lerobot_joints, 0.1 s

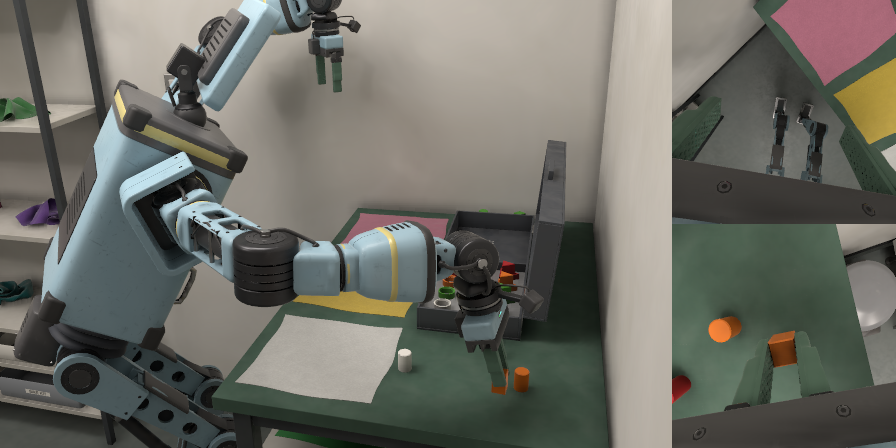R joints 141 82 -114 78 84 -74 39, 490 -671 67, 20 -17 -97, -67 -74 -1, 21. L joints 169 27 -111 73 129 -106 44, 517 193 393, 1 0 -100, 0 -100 0, 110. Torso joints 344. Base. Camera -47 -1478 718, 30 88 -37, 94 -34 -5
{"right_j1.pos": 141.1, "right_j2.pos": 82.5, "right_j3.pos": -114.2, "right_j4.pos": 78.0, "right_j5.pos": 84.4, "right_j6.pos": -73.6, "right_j7.pos": 38.6, "right_grip.pos": 19, "left_j1.pos": 169.5, "left_j2.pos": 26.6, "left_j3.pos": -110.7, "left_j4.pos": 72.5, "left_j5.pos": 129.1, "left_j6.pos": -105.7, "left_j7.pos": 43.6, "left_grip.pos": 100, "t1.pos": 343.9, "forward.pos": 0.0, "left.pos": 0.0, "turn_left.pos": 0.0}

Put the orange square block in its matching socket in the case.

{"right_j1.pos": 143.1, "right_j2.pos": 81.9, "right_j3.pos": -111.5, "right_j4.pos": 79.7, "right_j5.pos": 83.5, "right_j6.pos": -78.6, "right_j7.pos": 40.2, "right_grip.pos": 14, "left_j1.pos": 169.4, "left_j2.pos": 26.6, "left_j3.pos": -110.7, "left_j4.pos": 72.5, "left_j5.pos": 129.1, "left_j6.pos": -105.6, "left_j7.pos": 43.5, "left_grip.pos": 100, "t1.pos": 343.9, "forward.pos": 0.0, "left.pos": 0.0, "turn_left.pos": 0.0}
